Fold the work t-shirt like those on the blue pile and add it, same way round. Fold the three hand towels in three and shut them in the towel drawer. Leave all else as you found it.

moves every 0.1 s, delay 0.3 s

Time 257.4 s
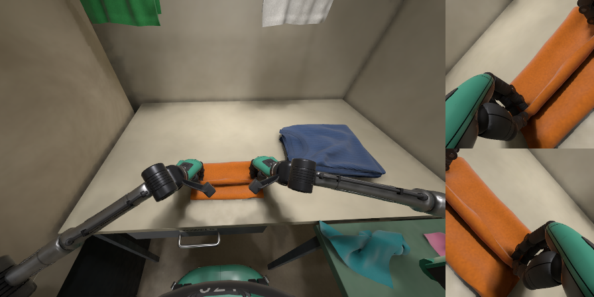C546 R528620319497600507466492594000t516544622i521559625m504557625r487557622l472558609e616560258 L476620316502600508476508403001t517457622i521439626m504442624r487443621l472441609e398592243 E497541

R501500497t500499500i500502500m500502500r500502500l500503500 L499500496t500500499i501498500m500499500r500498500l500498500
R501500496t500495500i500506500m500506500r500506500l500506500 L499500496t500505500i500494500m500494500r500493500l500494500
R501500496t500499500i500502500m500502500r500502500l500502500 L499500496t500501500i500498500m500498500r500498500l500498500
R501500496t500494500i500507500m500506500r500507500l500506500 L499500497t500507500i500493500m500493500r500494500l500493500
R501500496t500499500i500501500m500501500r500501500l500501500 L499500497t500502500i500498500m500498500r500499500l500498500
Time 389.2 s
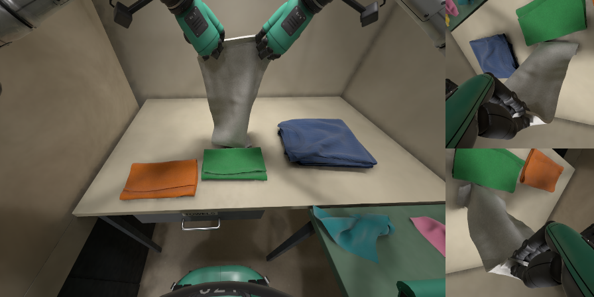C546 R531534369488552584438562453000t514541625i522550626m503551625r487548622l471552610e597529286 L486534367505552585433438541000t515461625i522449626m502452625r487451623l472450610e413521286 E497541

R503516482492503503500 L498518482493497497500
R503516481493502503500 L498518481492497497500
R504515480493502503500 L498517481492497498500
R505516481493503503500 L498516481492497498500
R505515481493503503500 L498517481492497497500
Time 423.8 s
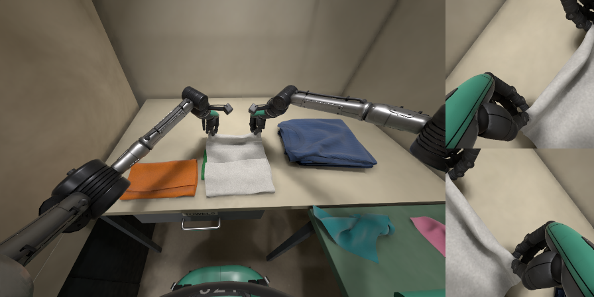C546 R534610372504600491462510592000t517547621i521561626m504555624r487552622l472554609e594541289 L487610371497600491470490405000t518455622i523441627m504447623r488450622l473448609e433574285 E497541

R501483475505500502500 L500484474505500499500
R501488473505500502500 L501487473505500498500
R501493471505499502500 L501493471505500498500
R502497470505499502500 L501497470504500498500
R502500469504500502500 L501500469504501498500
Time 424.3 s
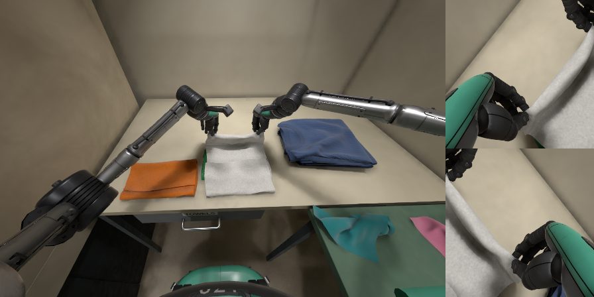C546 R535603363501600498462502592000t517547621i521561626m504555624r487552622l472554609e602539282 L487603362499600499470498405000t518454622i523441627m504447623r488450622l473448609e426578281 E497541

R502501470504500502500e517500479 L501500470504500499500
R501501470504500502500e516498479 L501500470504500499500
R501501470504500502500e515501478 L501501470504500499500
R501501470503500502500 L501502470504500498500
R502504470502500501500 L501504470503500499500
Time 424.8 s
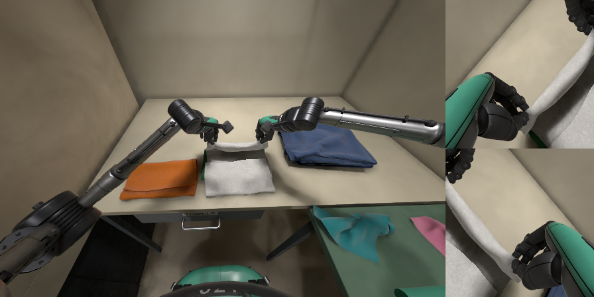C546 R536601348498600507461492592000t517547621i521561626m504555624r487552622l472554609e612539271 L488601347502600507470508405000t518454622i523441627m504447623r488450622l473448609e417584272 E497541

R502509471502500501500 L501509472
R502513474 L501512474501501500500e488506485
R502516476501499501500 L500516476501500499500e488505483
R502518479 L500518477501500499500
R501520481 L500520479
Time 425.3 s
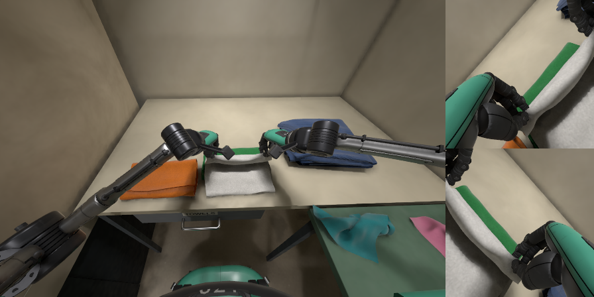C546 R536604333495599513462486591000t517547621i521561626m504555624r487552622l472554609e619541260 L488604332504599513471514405000t518454622i523441627m504447623r488450622l473448609e411589263 E497541

R501522484 L500522481
R501519489 L500519485
R501515493 L500514490
R501508497 L500507495
hold
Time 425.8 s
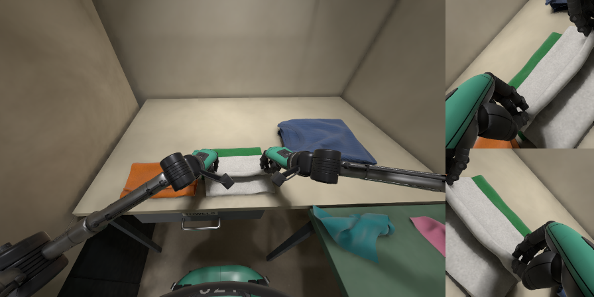C546 R537614323494599514461485591000t517547621i521561626m504555624r487552622l472554609e621544254 L488614321505599514470515406000t518454622i523441627m504447623r488450622l473448609e406592254 E497541

L500500500
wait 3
R500502497499500499500 L499502497498500501500
R501505495497500498500 L499505494496500501500
R501506493495500498500 L499506492495500501500
R501506494495501498500 L500506493496500501500
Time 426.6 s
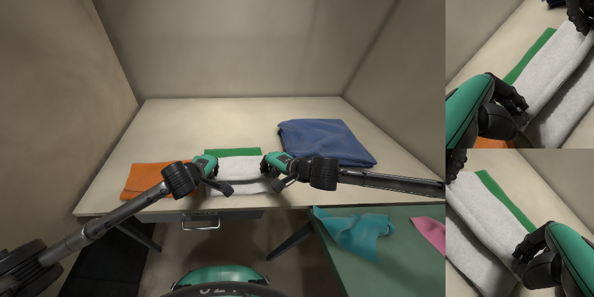C546 R537616322494599513461485591000t517547621i521561626m504555624r487552622l472554609e621545254 L488616319505599514470515406000t518454622i523441627m504447623r488450622l473448609e405593251 E497541

R501504495t500514494i499483494m500495498r500501500l500501500 L499504494t500484493i497518493m501503499r500498500l499498500
R502502496t499499500i500492497m500501500r500505500l500505500 L499502495499500501500t498499500i498509497m500498501r500494500l500495500
R502500496t498488503i500498499m500504501r500508500l501506500 L498500496t498511503i499500499m500493502r500493500l499490500
R502500496t497487504l500506500 L499500496i499502499m500495502r500494500l500495500
R502500496t497483503i499503499m500508501r500507500l500507500 L498500497t497516502i499496499m500491501r500492500l500492500
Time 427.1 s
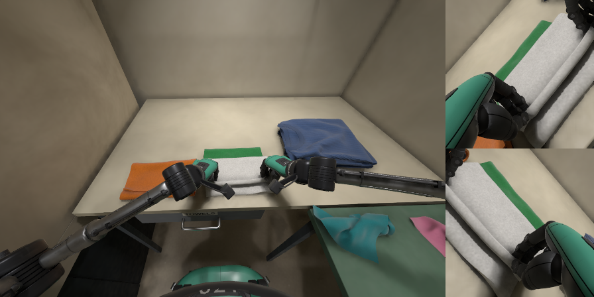C546 R538619319497600507462492592000t517547621i521561626m504555624r487552622l472555609e621545255 L488619316503600508470509405000t517454622i522440627m504447624r488450622l473448609e405594250 E497541

R501500496t499492501i500502500m500503500r500503500l499504500 L499500497t499505500i500499499m500498500r500497500l500498500
R501500497t500493500i500506500m500506500r500506500l500506500 L499500497t500506500i500494500m500494500r500493500l500493500
R501500497t501500500i500502500m500502500r500502500l500502500 L499500496t500500499i500498500m500499500r500497500l500497500
R501500496t500495500i500507500m500506500r500507500l500506500 L499500496t500506500i500493500m500494500r500493500l500493500
R501500496t500499500i500503500m500502500r500502500l500502500 L499500496t500502500i500498500m500499500r500498500l500498500
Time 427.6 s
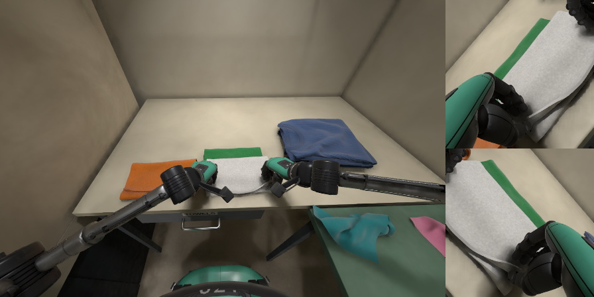C546 R539619317497600508462492592017t514530625i521562625m504563625r487562622l473564609e622545253 L487619314502600508470508405016t515469625i521439625m504438625r488439622l473437609e404594249 E497541

R502500496t500493500i500507500m500507500r500507500l500507500 L499500496t500507500i500493500m500494500r500494500l500494500
R502500497t500498500i500502500m500502500r500501500l500502500 L499500496t500502500i500498500m500498500r500498500l500498500
R501500497t500493500i500506500m500506500r500506500l500507500 L499500497t500507500i500493500m500493500r500493500l500493500
R501500497i500505500m500505500r500505500 L499500497t500506500i500494500m500494500r500494500l500494500
L499500498
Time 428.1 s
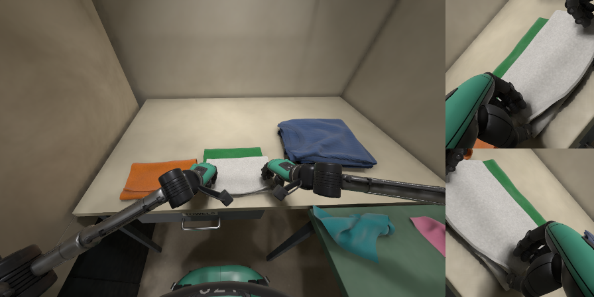C546 R540619315497600507462492592028t515526625i521568625m504568625r487569622l473570609e622545251 L487619312502600508470508405025t515473624i521433625m504433626r488433622l473431610e404594248 E497541

R500500499
Lm500499500r500499500
hold
R500499500 L500499500
R500496499 L500496499
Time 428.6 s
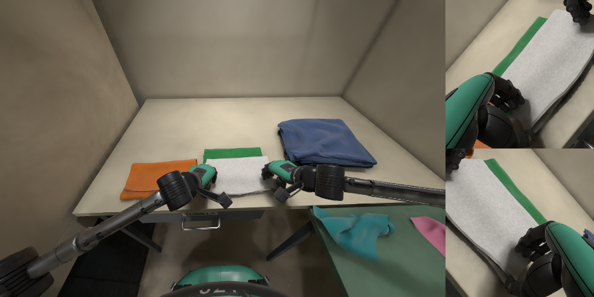C546 R540620314497600507462492592041t515519625i521575625m504575625r487576622l473577609e623545250 L486620311502600508470508405041t515481624i521425625m504425626r487425622l473423610e403593247 E497541

R500492499 L500492499
R500487499 L500487498
R500483498 L500484498
R500481498 L500482498
R500482498 L500482498
R500486498 L500485498
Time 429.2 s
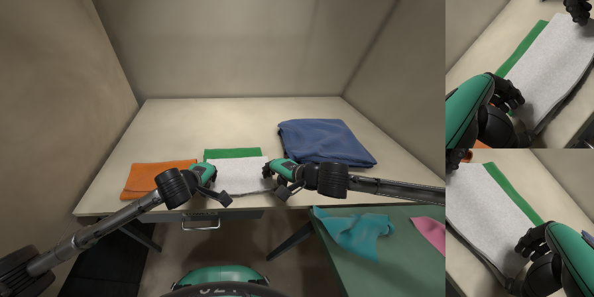C546 R540616314497600507462492592041t515519625i521575625m504575625r487576622l473577609e623544249 L486616310502600508470508405041t515481624i521425625m504425626r487424622l473423610e403593248 E497541

R500490498 L500489499
R500494499 L500494499
hold
hold
hold
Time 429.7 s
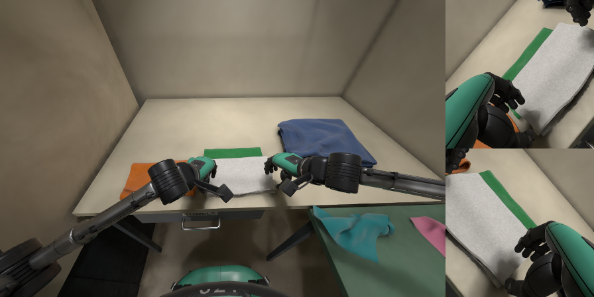C546 R540609313497600507462492592041t515519625i521575625m504575625r487576622l473577609e624542246 L487609310503600508470508405041t515481624i521425625m504425626r487424622l473423610e404592251 E497541

B497500500
B491500500
B481501500
B470502500
B459502500
B451502499
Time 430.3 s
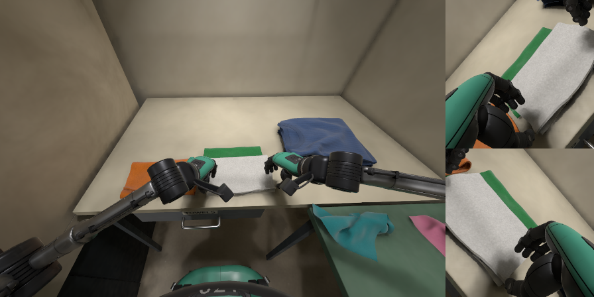C547 R540609313497600507462492592041t515519625i521575625m504575625r487576622l473577609e624542246 L487609309502600507470508405041t515481624i521425625m504425626r487424622l473423610e404592251 E497541

B443502499
B437502499
B433502500
B430503500
B428503500
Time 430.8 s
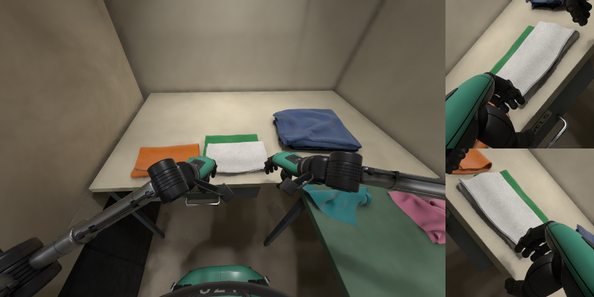C546 R540608313497600507462492592041t515519625i521575625m504575625r487576622l473577609e624542249 L487608309502600508470508405041t515481624i521425625m504425626r487424622l473423610e404592254 E497541

B428503499
L500499500 B430503499
B434503499
B439502500
B446502500
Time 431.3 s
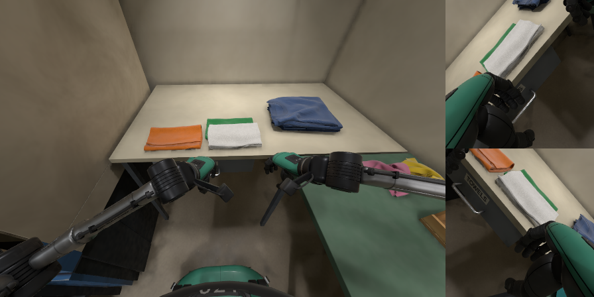C546 R540608313497600507462492592041t515519625i521575625m504575625r487576622l473577609e624542250 L487608310502600508470508405041t515481624i521425625m504425626r487424622l473423610e404592255 E497541

B454502500
B464502499
B474501499
B485501500
hold
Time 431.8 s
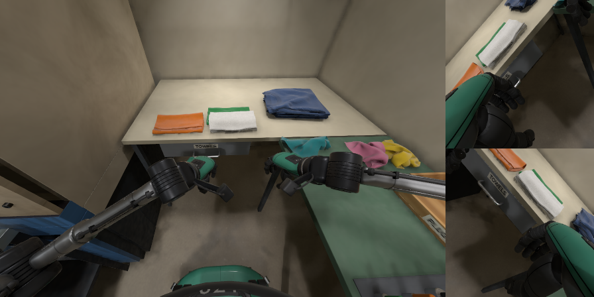C546 R540608313497600508462492592041t515519625i521575625m504575625r487576622l473577609e624542249 L487608310502600508470508405041t515481624i521425625m504425626r487424622l473423610e404593254 E497541

hold
hold
hold
hold
hold
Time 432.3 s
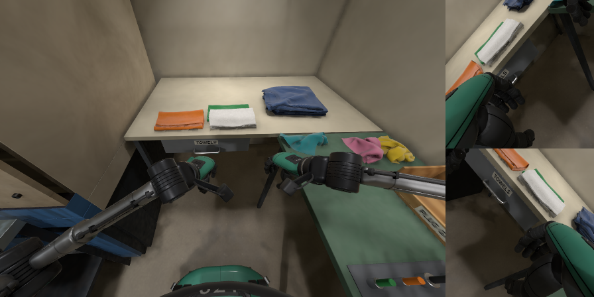C546 R540608313497600507462492592041t515519625i521575625m504575625r487576622l473577609e624542246 L487608310502600508470508405041t515481624i521425625m504425626r487424622l473423610e404592251 E497541

hold
hold
E502504
E507517
E512530
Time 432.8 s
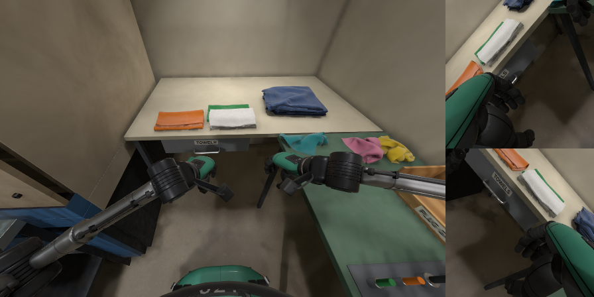C546 R540608313497600507462492592041t515519625i521575625m504575625r487576622l473577609e624542246 L487608310502600508470508405041t515481624i521425625m504425626r487424622l473423610e404592251 E497541

E513533
hold
hold
hold
hold
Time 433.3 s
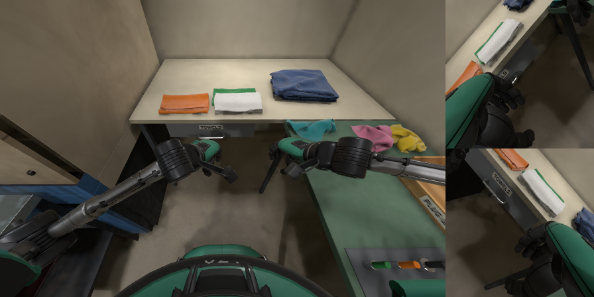C552 R544606312497600508466492594041t515519625i521575625m504575625r487576622l473577609e625539242 L490606311503600508466508406041t515481624i521425625m504425626r487424622l473423610e405590256 E499547

hold
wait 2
L499503509502498499500
L497507519505496499500
L495512530508494498500
L495516537511493498500t500499500m500501500r500501500l500501500
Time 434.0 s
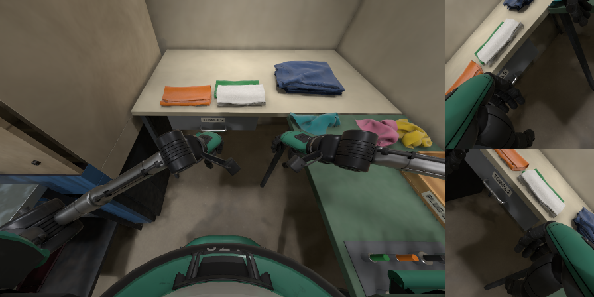C554 R545605312497600508467492594041t515519625i521575625m504575625r487576622l473577609e625539241 L491605312503600508465508407041t515481624i521425625m504425626r487424622l473423610e406589257 E500549

L495519541512492497500i500501500
L495520541512492497500t500498500i500502500m500502500r500502500
L495521541512491497500t500496500l500501500
L497521541513491497500t500498500i500502500m500502500r500502500e512507500
L498522541512492497500t500496500i500502500l500502500
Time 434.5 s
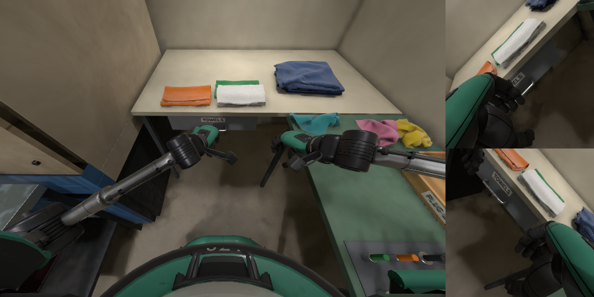C554 R545605312497600508467492594041t515519625i521575625m504575625r487576622l473577609e625539241 L489613330504597524477524406040t515480624i521426625m504426626r487425622l473424610e406591256 E500549

L499523541511493497500t500499500m500502500r500502500l500501500
L500524541510494498500t500497500i500502500l500502500
L501525541508495499500t500501500i501500500r500502500
L501525541507496500500t500496499i500502499m500502499l500502500e525503514
L500525540506496499500t500501500i500501500m500501500e526501515
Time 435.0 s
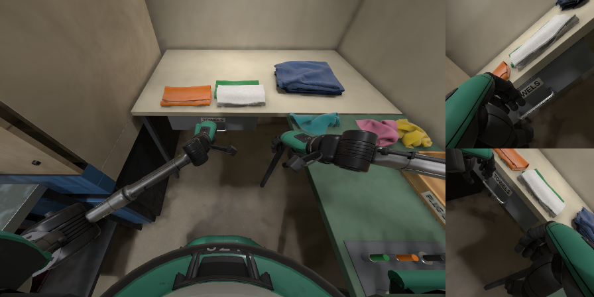C554 R545605312497600508467492594041t515519625i521575625m504575625r487576622l473577609e625539241 L487624351504590543491543410033t515477624i521429625m504429626r488428622l473425610e413594256 E500549

L500526539506496499500e529500515
L500526537506496499500e533498516
L501522530506497500500e530496514
L501516522504498500500e524496511
L501508512e514498507
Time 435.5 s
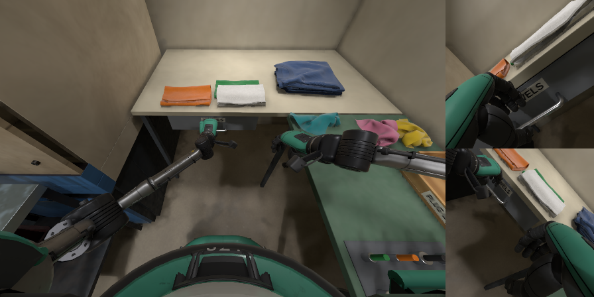C554 R545605312497600508467492594041t515519625i521575625m504575625r487576622l473577609e625539241 L487637372501585552498552415031t515476624i521430625m504430625r488429622l473427610e427596263 E500549

L500503504501499500500e505499503
hold
hold
L500502502
L500505504
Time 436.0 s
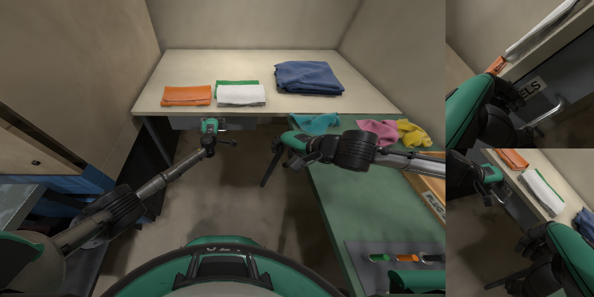C554 R545605312497600508467492594041t515519625i521575625m504575625r487576622l473577609e625539241 L487643380499583556500556417031t515477624i521430625m504430625r488429622l473427610e437594268 E500549

L501509506
L500512508
L500513509
L500513509
L500513508
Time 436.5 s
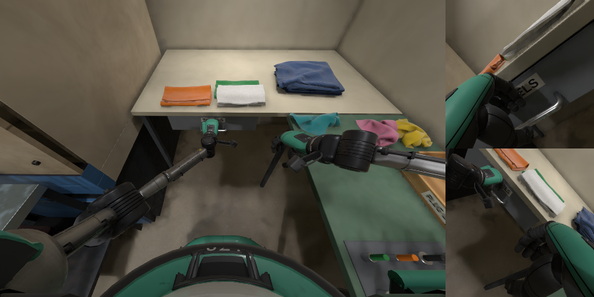C554 R545605312497600508467492594041t515519625i521575625m504575625r487576622l473577609e625539241 L487646382499583556500556417031t515477624i521430625m504430625r488429622l473427610e439594269 E500549

L500512509
L501511507
L500508505
L500504503
hold
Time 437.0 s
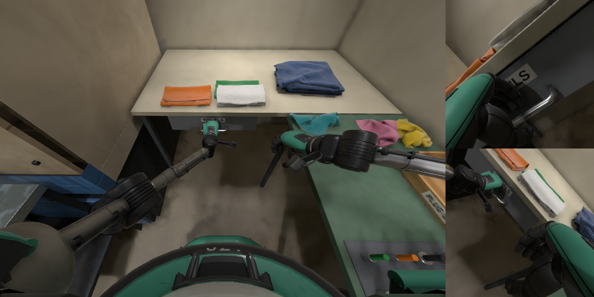C554 R545605312497600508467492594041t515519625i521575625m504575625r487576622l473577609e625539241 L487653387499583556500556417032t515477624i521430625m504430625r488429622l473427610e447590274 E500549

Lm500498500
hold
Lt500498500i500502500m500502500r500503500l500502500
Lt500495500i500505500m500504500r500505500l500504500
Lr500505500
Lt500496500i500505500m500504500r500505500l499504500
Lt500496500i500505500m500504500r500505500l499505500
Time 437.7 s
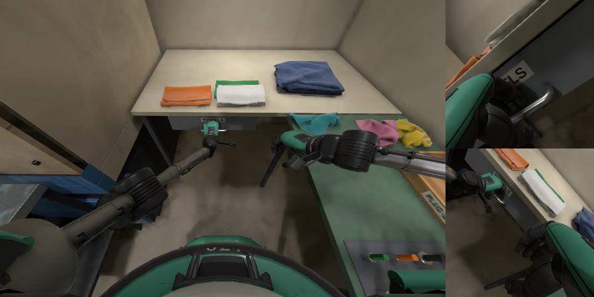C554 R545605312497600508467492594041t515519625i521575625m504575625r487576622l473577609e625539241 L487655388499582557500557418030t515476624i521431625m504432625r488430622l473428610e451588276 E500549

Lt500496500i500505500m500504500r500505500l500505500
Lt500496500i500505500m500504500r500505500l500506500
Lt500496500i500505500m500504500r500505500l500506500
Lt500496500i500505500m500504500r500505500l500506500
Lt500496500i500505500m500504500r500505500l500506500
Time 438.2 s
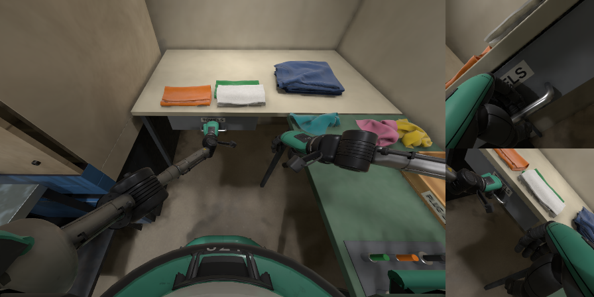C554 R545605312497600508467492594041t515519625i521575625m504575625r487576622l473577609e625539241 L487655388499583556500556417016t515469624i521439625m504439625r488439622l472435610e451588276 E500549

Lt500496500i500506500m500504500r500505500l500506500
Lt500496500i500505500m500504500r500501500l500501499
Lt500496500i500503499m500504500
Lt500494498i499505498m500500499r500502499l501502499
Lt502483493i499512495m500502498r501504498l500501500
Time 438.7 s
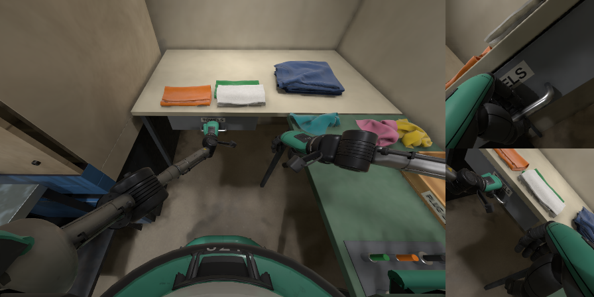C554 R545605312497600508467492594041t515519625i521575625m504575625r487576622l473577609e625539241 L487654388499583556500556417003t515464624i521446626m504445625r487445622l472443610e451588276 E500549

L500500499t503473487i498517493m500505497r501505498
Lt503471485i498519491m500506497r501505498l500503499
Lt503473486
Li501520491l501504499
Lt503474487i498518492
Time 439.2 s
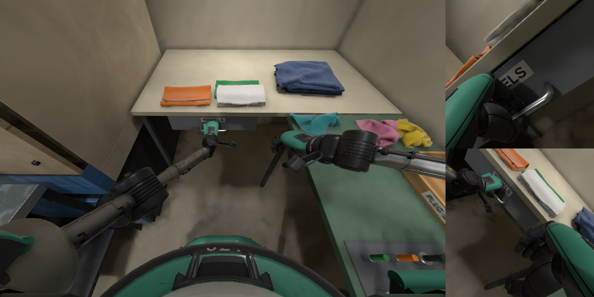C554 R545605312497600507467492594041t515519625i521575625m504575625r487576622l473577609e625539241 L487655388499583556500556417000t516460623i520448626m504448624r488446622l472443609e451587276 E500549

Lm501503499
L501498498
L501498494
L501498488
L500498480
L500498473
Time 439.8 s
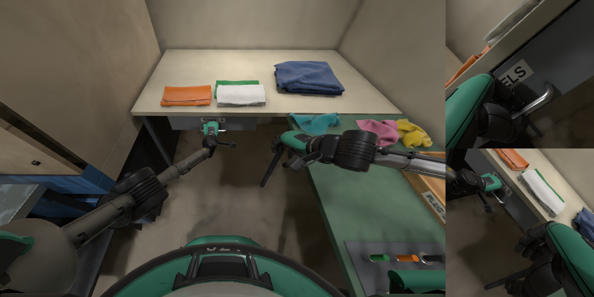C554 R545605312497600507467492594041t515519625i521575625m504575625r487576622l473577609e625539241 L487655387499583556500556417000t516459623i522448626m505450623r488447621l473443609e451588275 E500549

L500498470
L501498470
L501498471
L501498471
L501498471
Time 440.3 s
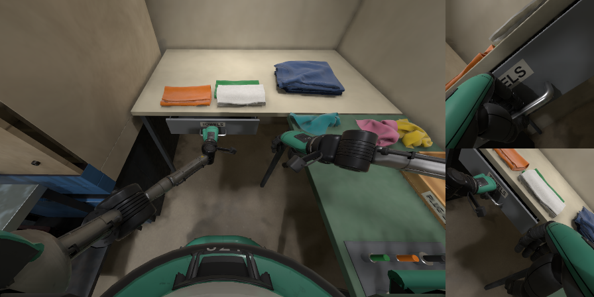C554 R545605312497600507467492594041t515519625i521575625m504575625r487576622l473577609e625539240 L487655378499583556500556417000t516459623i522448626m505450623r488447621l473443609e441595267 E500549

L501498471e484507482
L501498471
L501498471
L501498471
L501498470
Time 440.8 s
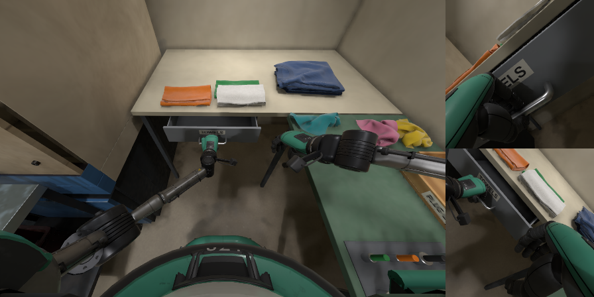C554 R545605312497600507467492594041t515519625i521575625m504575625r487576622l473577609e625539240 L487655364499583556500556417000t516459623i522449626m505450623r488447621l473443609e433600256 E500549

L501499470i497519490r500504498l499504499
L501499471
L501499476
L501498483
L501498490
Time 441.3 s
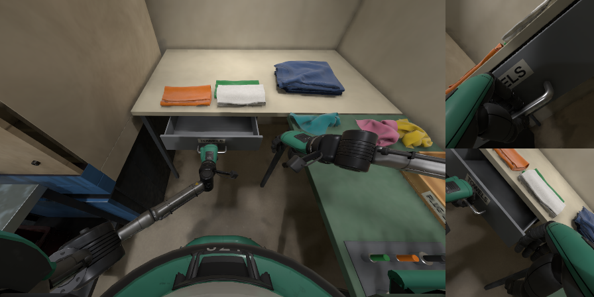C554 R545605312497600507467492594041t515519625i521575625m504575625r487576622l473577609e625539240 L487655350499583556500556417000t516459623i522449625m505450623r488448621l472443609e427603247 E500549

hold
hold
hold
L501498495t502479491i499515494m500501499r501503499l501504499e497499500
L501498491t502483494i499513495m499500500r501502499
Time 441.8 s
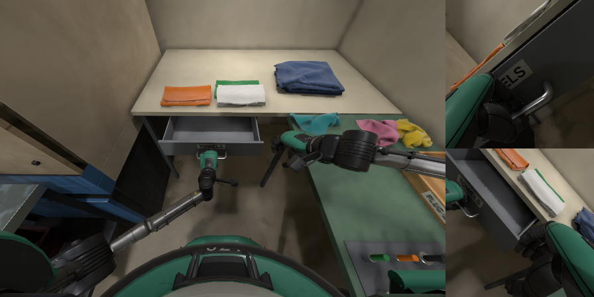C554 R545605312497600507467492594041t515519625i521575625m504575625r487576622l473577609e625539241 L487655343499583556499556417000t516459623i521449625m505451623r487448621l472443609e425604242 E500549

L501498486t501486495i500512496m500499500
L501499482t502488495i501511495m500499500r500502499
L501499480t501489496i498511496l500503499
L501499480t501490496i498510496r500501499
L501499481t501491497i499509497
L501500482r500501500
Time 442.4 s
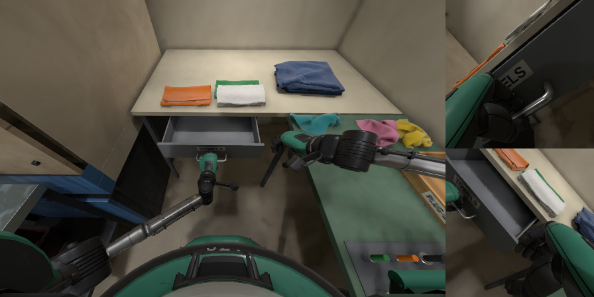C554 R545605312497600507467492594041t515519625i521575625m504575625r487576622l473577609e625539241 L487655338499583556500556417000t516460624i522448626m504449624r488447621l472443609e423603240 E500549

L501500483r500501500
L501500485t501491497i499509496
L502500490
hold
L501500498500500499500i499507497
